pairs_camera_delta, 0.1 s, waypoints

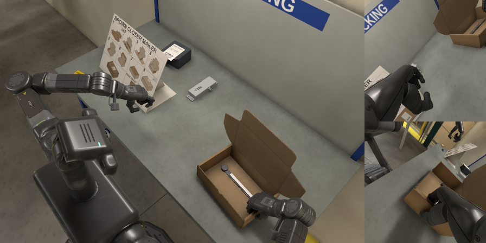R 265 339 1079, 0 60 80, -71 -56 42, 5, tips 16 38 124, 21 58 125, 4 56 125, -13 53 122, -28 55 109. L -162 -52 1219, 13 56 82, -93 36 -10, 14, tips 17 -27 106, 17 -68 108, 6 -44 74, -10 -40 66, -21 -39 59. Base. Camera 1107, 0 -60 -80

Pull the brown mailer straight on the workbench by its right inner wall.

R: position x=+0 y=+0 z=+0 rotation rx=+0.0 ry=-0.2 rz=-0.5 grip=+1 thumb thumb_x=+0 thumb_y=-1 thumb_z=+0 index index_x=+0 index_y=+1 index_z=+0 middle middle_x=+0 middle_y=+1 middle_z=+0 ring ring_x=+0 ring_y=+1 ring_z=+0 little little_x=+0 little_y=+1 little_z=+0 | L: position x=+0 y=+0 z=+0 rotation rx=+0.0 ry=-0.3 rz=-0.5 grip=+1 thumb thumb_x=+0 thumb_y=+0 thumb_z=+0 index index_x=+0 index_y=+0 index_z=+0 middle middle_x=+0 middle_y=+0 middle_z=+0 ring ring_x=+0 ring_y=+0 ring_z=+0 little little_x=+0 little_y=+0 little_z=+0 | base forward=+0 left=+0 turn_left=+0.0
